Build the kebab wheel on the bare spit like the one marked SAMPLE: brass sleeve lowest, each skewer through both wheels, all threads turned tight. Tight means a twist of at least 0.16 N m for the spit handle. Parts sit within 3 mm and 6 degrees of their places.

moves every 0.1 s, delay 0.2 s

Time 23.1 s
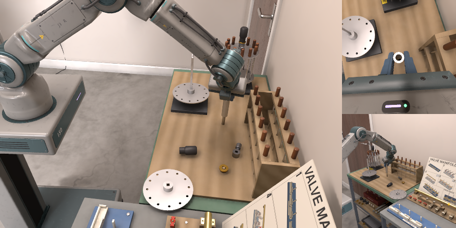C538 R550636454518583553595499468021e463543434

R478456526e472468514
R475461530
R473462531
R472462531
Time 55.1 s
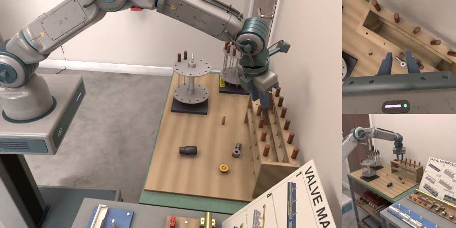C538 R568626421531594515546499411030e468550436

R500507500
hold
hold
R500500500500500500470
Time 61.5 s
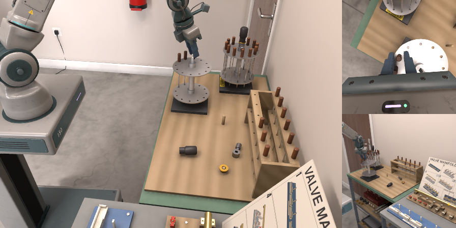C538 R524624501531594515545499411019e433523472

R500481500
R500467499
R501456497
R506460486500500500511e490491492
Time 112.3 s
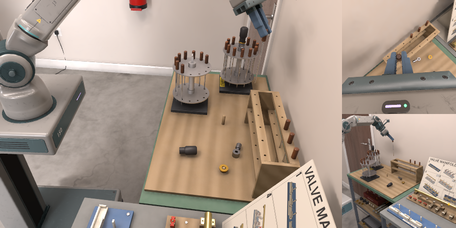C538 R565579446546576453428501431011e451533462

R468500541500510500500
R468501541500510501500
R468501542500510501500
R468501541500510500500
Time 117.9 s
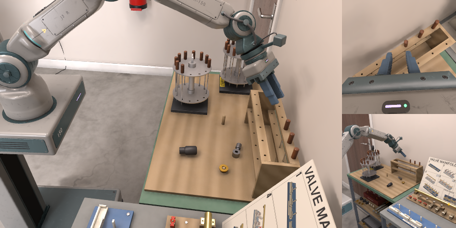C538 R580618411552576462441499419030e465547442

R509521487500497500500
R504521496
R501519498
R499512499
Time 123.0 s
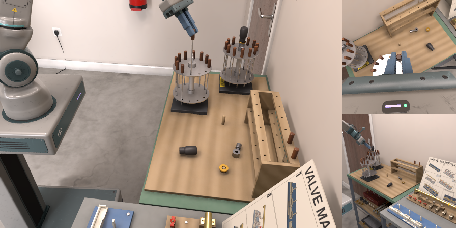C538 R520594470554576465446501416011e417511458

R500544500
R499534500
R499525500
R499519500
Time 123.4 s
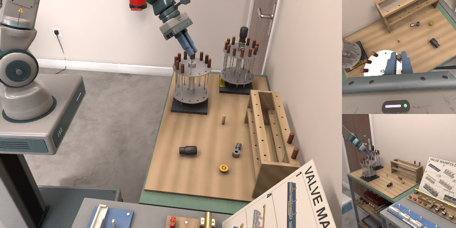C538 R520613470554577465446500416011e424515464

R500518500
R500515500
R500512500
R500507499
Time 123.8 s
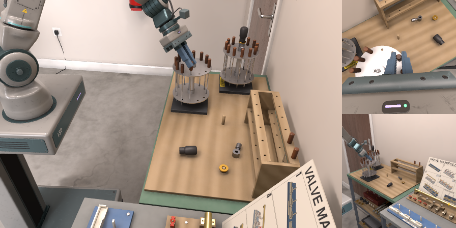C538 R520621470554577465446500416011e427518467

hold
R500500500
hold
hold
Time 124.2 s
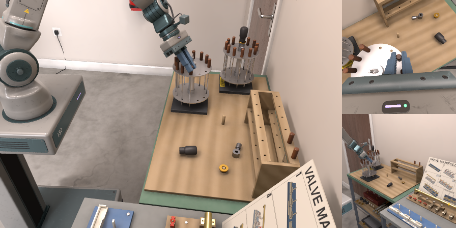C538 R520623470554577465446500416011e428519468

hold
R500500500500500500510
R500500500500500500508
hold
hold
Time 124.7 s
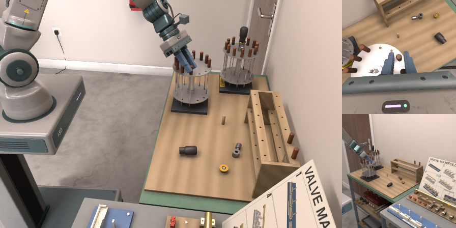C538 R520623470554577465446500416019e428519468

R500498500
R500488500
R500475499
R501461498
R504456495500500500511
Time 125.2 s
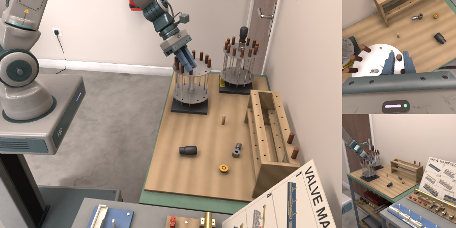C538 R520620471554577465446500416019e425517466

R513468483500502500500
R524485469500503500500
R531499461500504500500
R532505459500504500500
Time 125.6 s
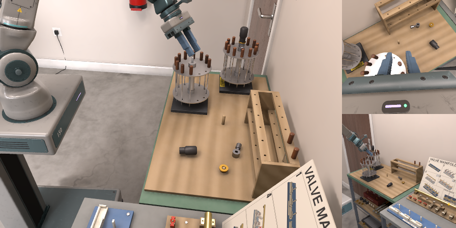C538 R524605465554576464444501417030e423514460

R532508459500503500500
R532509459500503500500
R532509459500504499500
R531508459500504499500
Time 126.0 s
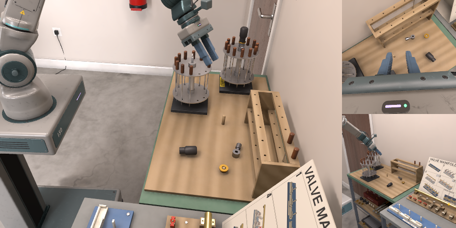C538 R538607448551577462440500420030e434519457

R531508459500504500500
R531508459500504500500
R531508460500503500500
R531508460500503499500e527521479
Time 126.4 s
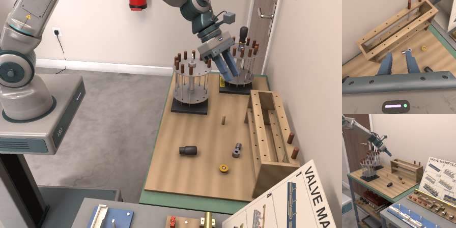C538 R551611430549577458435500424030e446526451

R532508459500504499500e528524478
R532509459499504500500e528527478
R531509460499503500500e527529478
R531509460500503499500
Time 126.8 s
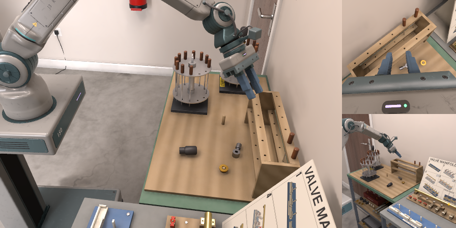C538 R565614412547576455431500428030e458536442

R529510461500504499500
R526514465
R519518476500502500500
R511521486
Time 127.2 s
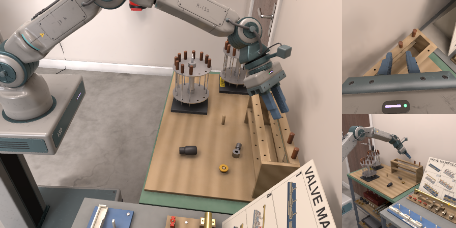C538 R577619395544576453427500432030e468551432

R506520494
R503518497
R501511499
hold
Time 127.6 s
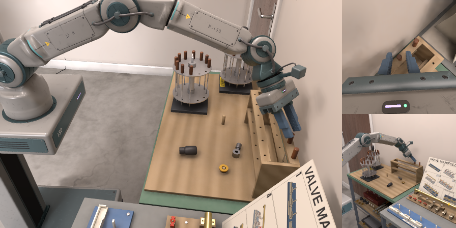C538 R582627390543576452426500432030e473560430

R499500500
R499500500500500500470
hold
hold
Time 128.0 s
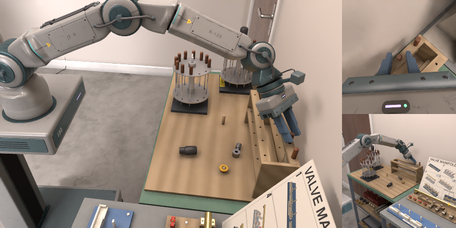C538 R582629389544576452426500432030e473560430

hold
hold
hold
R500487500
R500473500
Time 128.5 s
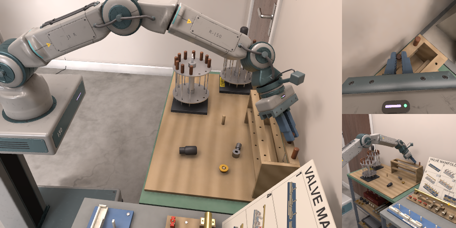C538 R582629389544576452426500432011e473560430

R500459500
R500452500
R500447500
R500446499
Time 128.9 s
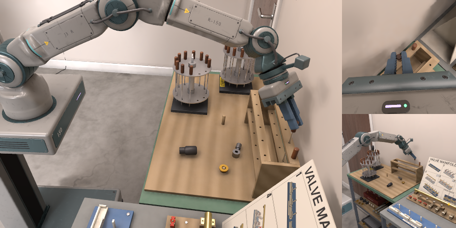C538 R582611390544576452426500432011e470555430

R500446499
R499448502
R493456513
R486466526
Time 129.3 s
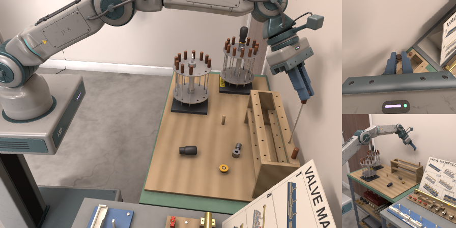C538 R582591390544576452426500433011e469553429

R479479537
R474492543
R473499546
R473499547e474472520
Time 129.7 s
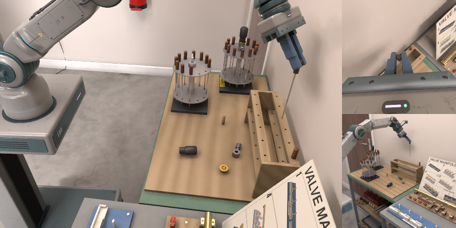C538 R574581404544576452426500433011e460539437

R473499547
R473499546
R474499546
R474499547
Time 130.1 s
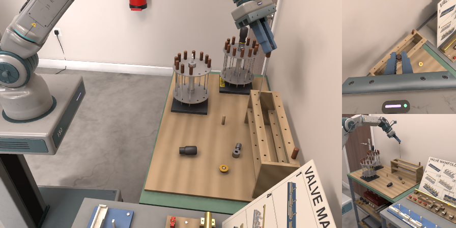C538 R562581424544576452426500432011e449528446

R473499546
R473499546
R474499546
R474499546
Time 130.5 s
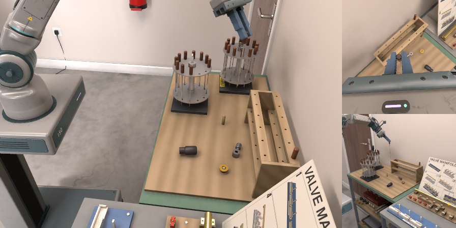C538 R551580444544576452426500432011e440522454

R474499546
R474499546
R475503543
R479508537
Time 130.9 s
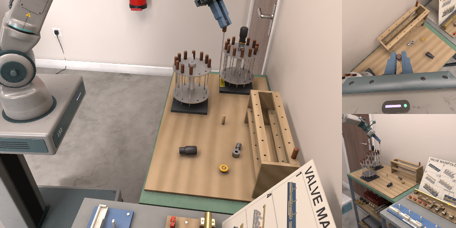C538 R540580464544576452426500432011e434520461

R487514523
R494518510
R498513502
hold
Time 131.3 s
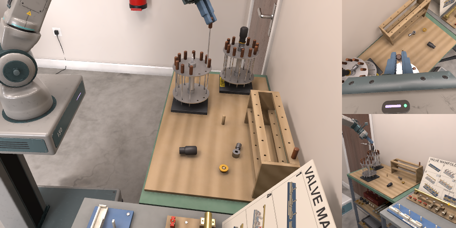C538 R534585475544576452426500433011e432520465

R500500500
hold
hold
hold
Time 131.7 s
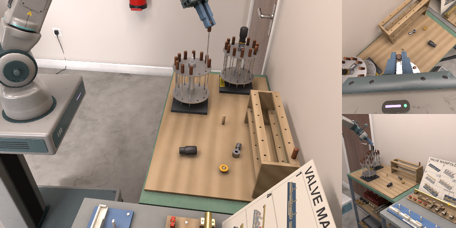C538 R534587476544576452426500432011e432520465

R500504500
R500508500
R500514500
R500520500
R500531500
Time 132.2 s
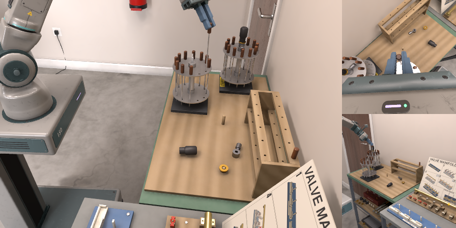C538 R534590476544576452426500432011e433521466

R500541500
R500545500
R500543500e513512506
R500534500
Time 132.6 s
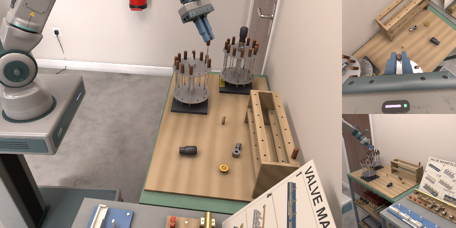C538 R534604476544576452426500433011e437524469

R500524500
R499519500
R499518500
R500516500
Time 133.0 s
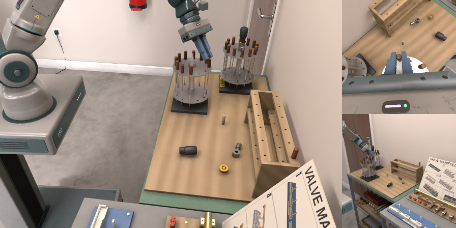C538 R534617476544576452426500432011e440528471

R500512500
R500506500
hold
hold
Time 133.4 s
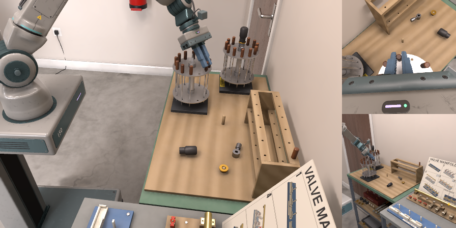C538 R534623476544576453426500432011e442530472

R500500499500501500510
R500500500500501500508
R500500500500500500500
hold
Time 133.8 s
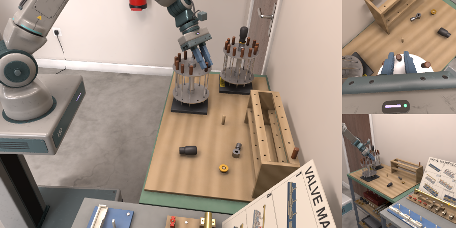C538 R534623476543576452426500433019e442530472

R500497499
R500486500
R500473500
R501459497
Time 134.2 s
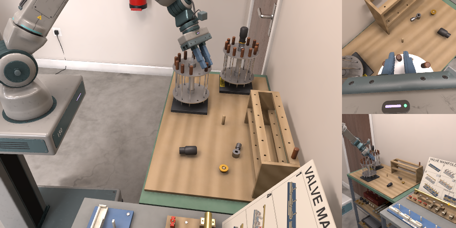C538 R534621476544576452426500433019e441529472

R504454491500499500511
R512468476
R519488459499500499500
R524502451
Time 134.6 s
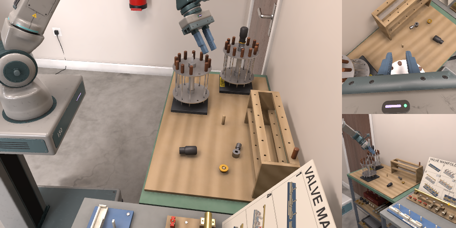C538 R536605471544576453427500432030e437524466

R524507450499500499500
R523508450499500499500
R523508450499500499500
R523508450499500499500
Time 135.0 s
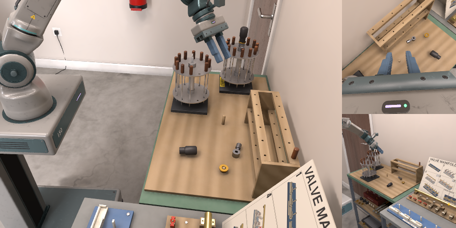C538 R546607450545575451426500432030e442525460

R523508450499500499500e518509480
R523508450499500498500e518511479
R523508450e518513480
R523508451499500499500e519515479
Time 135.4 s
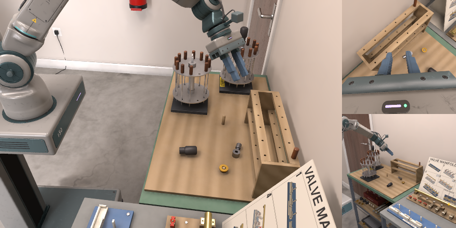C538 R556610428546574450426500432030e450529451

R524508450499500499500
R523509450499500499500
R523508450499500499500
R523507451499500498500
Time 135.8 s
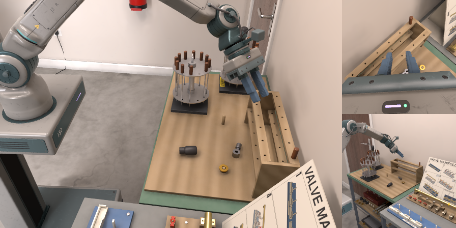C538 R566614406546572449426500433030e458537442

R523508450
R522510452499500499500
R521512456499500499500
R515516469
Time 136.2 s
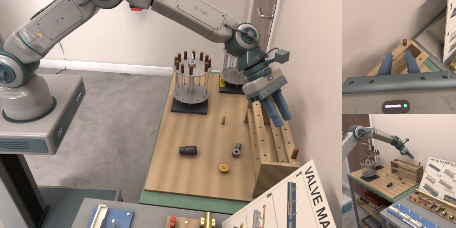C538 R575618385547571448426500433030e466547430

R508521482499500499500
R504522493
R501520498
R500512500
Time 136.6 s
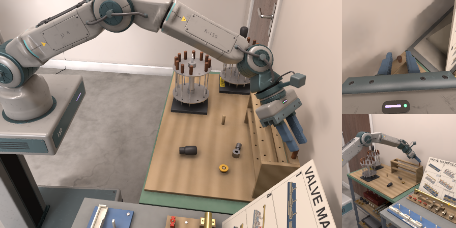C538 R580626376548570447426500433030e470557425

hold
hold
R500500500500500500470
hold
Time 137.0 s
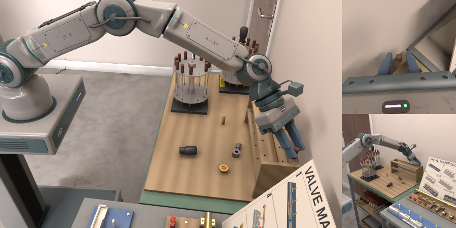C538 R580629376548570447426500433030e471558425

hold
hold
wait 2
R500488500
R500473500
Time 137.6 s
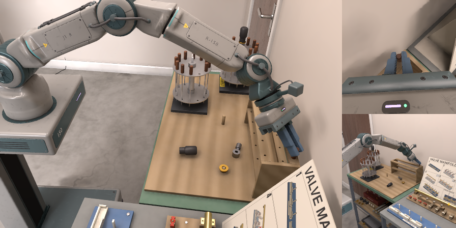C538 R580629376548570447426500433011e471558425

R500458500
R500451500
R500448499e490485493
R500446500e492488493
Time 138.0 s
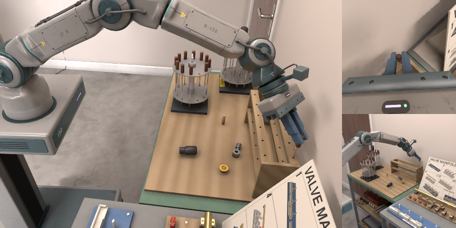C538 R580614376548570447426500433011e468552424

R500446499
R499449502
R494455512500501500500
R486464524500502500500
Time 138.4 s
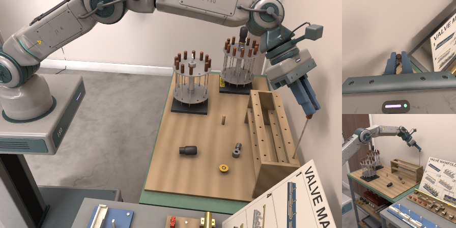C538 R580591376548570447426500433011e465548422

R480479536499503500500
R476492543500504500500
R474499546500504500500
R473499546500504500500
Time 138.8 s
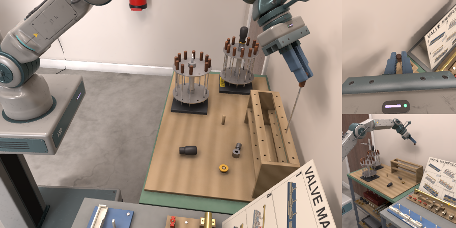C538 R572581390546570445423500436011e458537431

R473499546500504500500
R474499546500504501500
R474500546500504501500
R474499546500504500500e483487517
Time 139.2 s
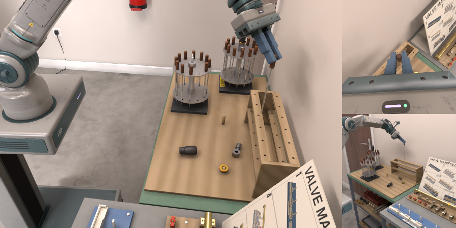C538 R561580410543569442420500440011e449527443

R474499546500503500500e483489516
R474499546501503501500
R474499546500504501500
R474499546500504500500
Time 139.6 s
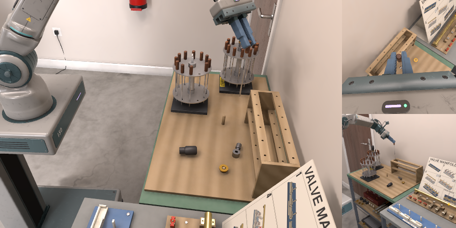C538 R550580430540570441417500444011e441522450

R474500546500504500500
R474499546500504500500
R474499546500504500500
R474500545500504501500
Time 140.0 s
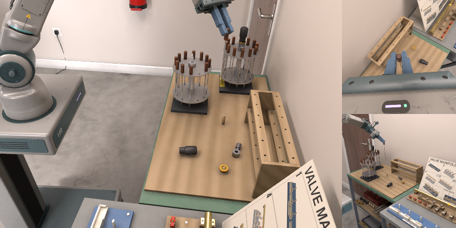C538 R539580450537569438414501449011e436520458

R476503542500503501500
R480508536500503500500
R487514523
R494517510
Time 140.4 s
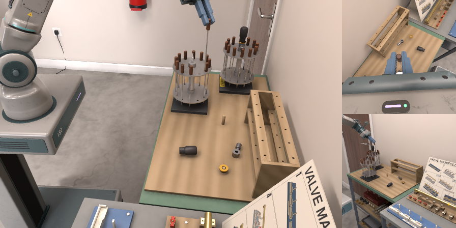C538 R529581468534569437411501454011e433521465

R499512502
R500505500
R500501500501500500500
hold
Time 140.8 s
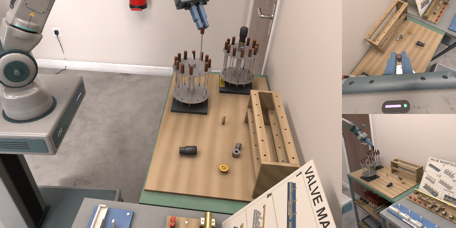C538 R528586471533570436411501454011e434522467

hold
R500503500
R500508500
R500515500
